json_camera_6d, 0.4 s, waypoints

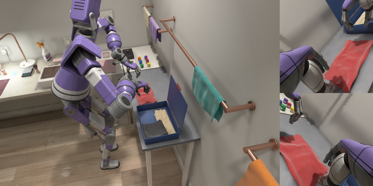R 16 -2 1421, 16 69 70, 76 -54 36, 36, tips 15 21 125, 21 72 126, 4 72 126, -12 73 122. L -46 -135 1583, 19 77 62, -94 -4 34, 37, tips 15 -21 124, 21 -72 125, 4 -73 125, -12 -73 122. Base. Camera 1757, -6 -75 -65
{"right": {"position": [0.016, -0.002, 1.421], "rotation": [-0.630, -0.476, 0.614, 0.759, -0.545, 0.356], "gripper": 0.036, "thumb": [0.015, 0.021, 0.125], "index": [0.021, 0.072, 0.126], "middle": [0.004, 0.072, 0.126], "ring": [-0.012, 0.073, 0.122]}, "left": {"position": [-0.046, -0.135, 1.583], "rotation": [-0.288, 0.642, -0.711, -0.939, -0.045, 0.340], "gripper": 0.037, "thumb": [0.015, -0.021, 0.124], "index": [0.021, -0.072, 0.125], "middle": [0.004, -0.073, 0.125], "ring": [-0.012, -0.073, 0.122]}, "base": [0.000, 0.000, 0.000]}

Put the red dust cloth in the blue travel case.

{"right": {"position": [0.046, -0.012, 1.435], "rotation": [-0.902, -0.272, 0.335, 0.430, -0.632, 0.645], "gripper": 0.036, "thumb": [0.015, 0.021, 0.125], "index": [0.021, 0.073, 0.126], "middle": [0.004, 0.072, 0.126], "ring": [-0.012, 0.073, 0.122]}, "left": {"position": [-0.035, -0.136, 1.581], "rotation": [-0.647, 0.509, -0.567, -0.760, -0.368, 0.536], "gripper": 0.037, "thumb": [0.015, -0.021, 0.124], "index": [0.021, -0.072, 0.125], "middle": [0.004, -0.073, 0.125], "ring": [-0.012, -0.072, 0.122]}, "base": [0.000, 0.000, 0.000]}
